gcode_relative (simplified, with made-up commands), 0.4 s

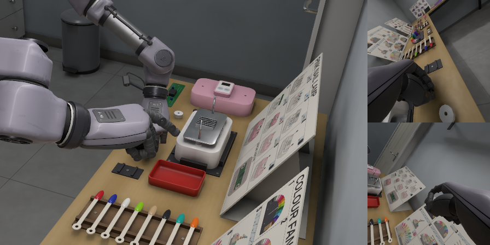R 329 -200 292, 35 33 -88, 64 60 48, 0, tips 32 78 95, 26 110 122, 5 41 64, -11 37 59, -27 36 54. L 196 181 15, 0 0 -100, -27 96 0, 8, tips 15 -35 124, 21 -58 125, 5 -58 126, -12 -42 59, -28 -40 53. Base. Camera 535 -800 759, -20 82 -53, 95 30 10

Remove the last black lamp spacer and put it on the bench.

T2 G91 G1 X0.0 Y0.0 Z0.0 A0.0 B0.0 C0.0 S16.9
T2 M100 (thumb) -0.1 6.0 0.2
T2 M100 (index) 0.6 -5.4 0.2
T2 M100 (middle) 0.0 -6.0 0.2
T2 M100 (ring) 0.0 0.5 1.0
T2 M100 (little) 0.2 0.3 1.7
